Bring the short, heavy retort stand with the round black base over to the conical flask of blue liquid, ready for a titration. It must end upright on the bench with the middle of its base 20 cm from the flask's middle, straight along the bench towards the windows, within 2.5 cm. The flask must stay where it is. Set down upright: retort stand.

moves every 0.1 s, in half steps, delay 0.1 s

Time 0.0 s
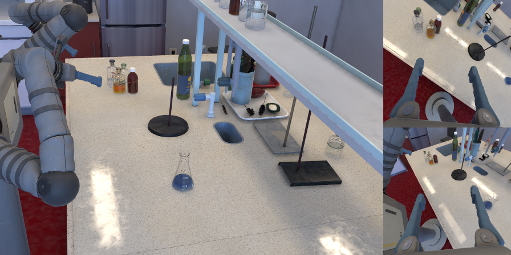C528 R423622561521553582598491481124e436644452 L373648697559573534566481427124e402589628

hold
R500498502
R506496511501500504500
R515490530504500510500
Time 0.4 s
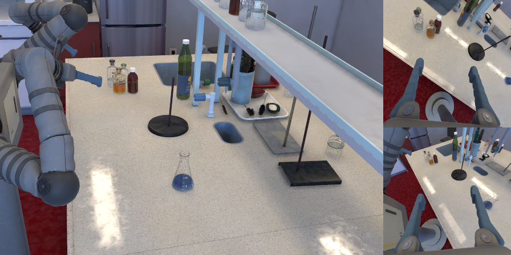C528 R423622562521553582598491481124e436644453 L373648697559573534566481427124e402589628

R525486553505498515500e523492539
R535484577506498521500e530486556
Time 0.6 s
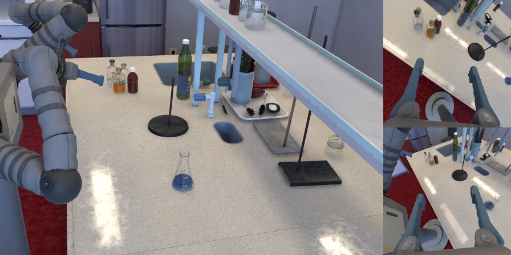C528 R425621566518552583598496481124e438644456 L373648697559573534566481427124e402589628

R546486602505500528500e534480571
R556494628505504532500e540476591
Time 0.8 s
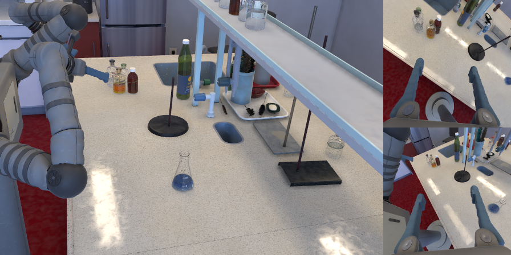C528 R429619574514553584598504482124e441642462 L373648697559573534566481427124e402589628

R566510653501508532500e540472607
R572530672497512531500e536466620
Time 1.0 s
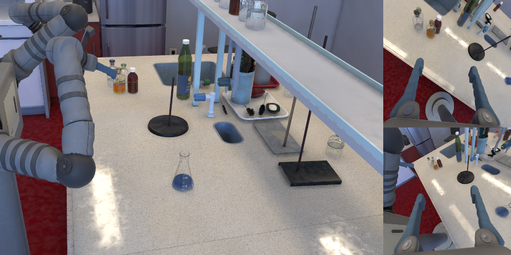C528 R434619586509553584597514480124e444639471 L373648697559573534566481427124e402589628

R576554686492516528500e530460631
R581578691490522522500e521458638
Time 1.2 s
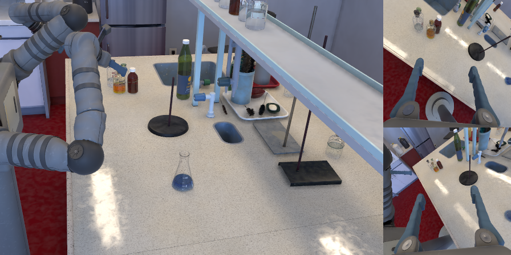C528 R441623602507556582594523476124e447636482 L373648697559573534566481427124e402589628

R583600689486526514500e510456642
R585616678483530507500e499454640
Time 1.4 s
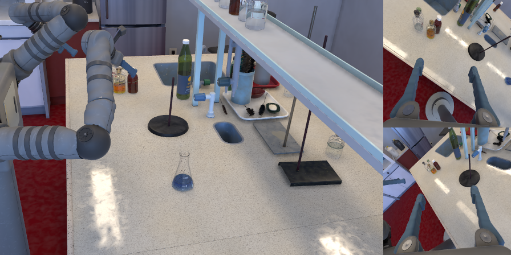C528 R448631619509561579591527469124e449632495 L373648697559573534566481427124e402589628

R586622660481530497500e489454638
R590620637482530489500e479458629
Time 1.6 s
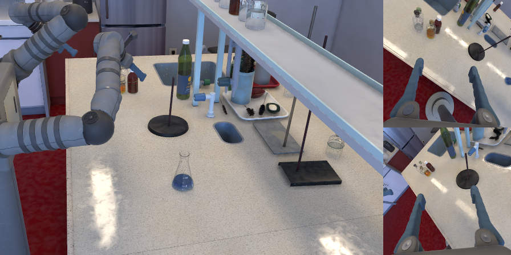C528 R455642634515566574588526459124e448628507 L373648697559573534566481427124e402589628

R590610613485530480500e473462618
R588592589486526476500e469466605
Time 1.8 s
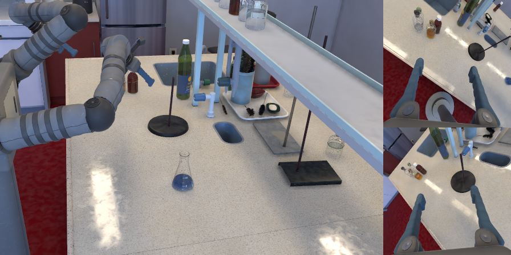C528 R463652645524569568585519451124e446624518 L373648697559573534566481427124e402589628

R582572567489522473500e468470589
R571550549492518475500e470476574
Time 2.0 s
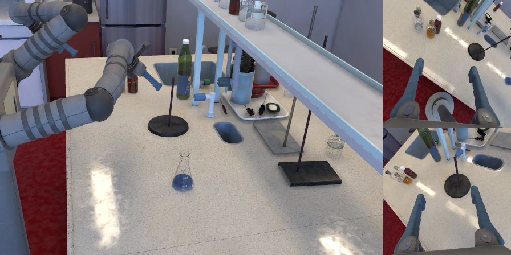C528 R470659651533569564583511445124e443622527 L373648697559573534566481427124e402589628

R558534533494514479500e475482557
R540520522495510485500e482488539
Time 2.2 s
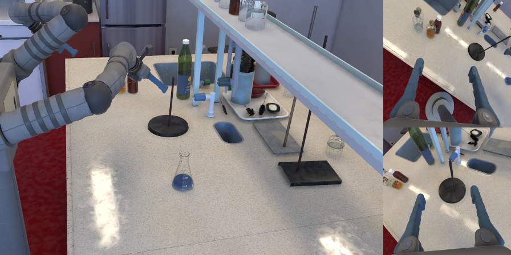C528 R476663655541568561580504441124e441620532 L373648697559573534566481427124e402589628

R524510512498506490500
R511502504499504494500
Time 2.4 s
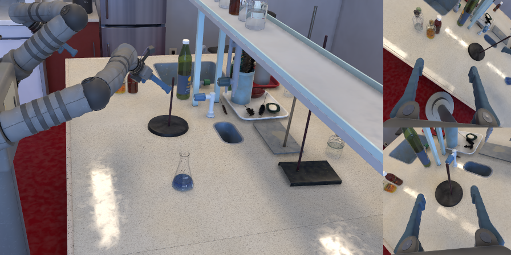C528 R479664656545567559579501439124e440620535 L373648697559573534566481427124e402589628

hold
R500500500
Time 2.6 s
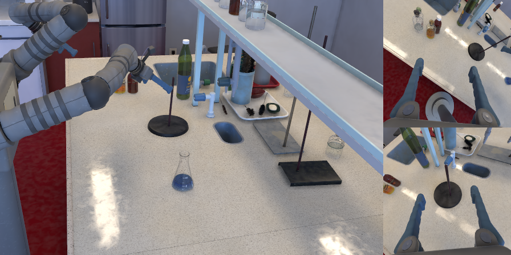C528 R479664656546567558579500438124e439619535 L373648697559573534566481427124e402589628

hold
hold
R503518506500500500460
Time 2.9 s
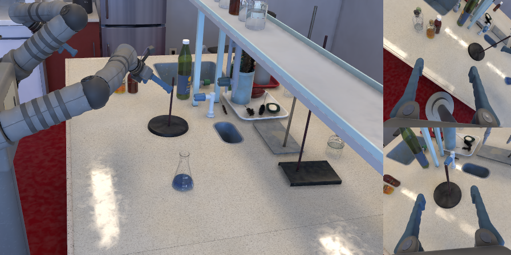C528 R479664656546567558579500438124e439619535 L373648697559573534566481427124e402589628

R508538509500500500460
R515566516500500500460
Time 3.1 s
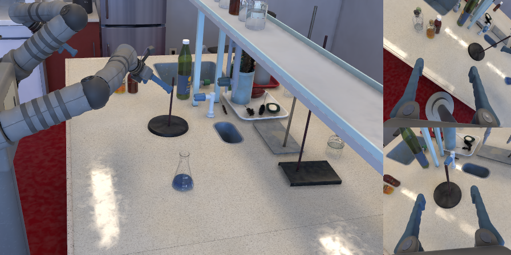C528 R479665657546567558579500438124e440621536 L373648697559573534566481427124e402589628

R520584521500500500460
R520598525500500500475
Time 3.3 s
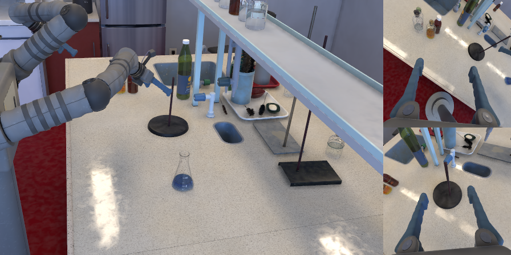C528 R481671658546567558579500438084e440625538 L373648697559573534566481427124e402589628

R521604527
R523606527
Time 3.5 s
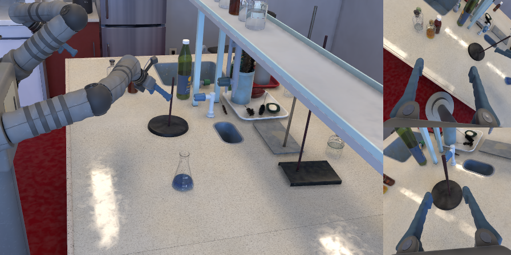C528 R482680661546567558579500438070e440631541 L373648697559573534566481427124e402589628

R521606529502500500475
R523604529
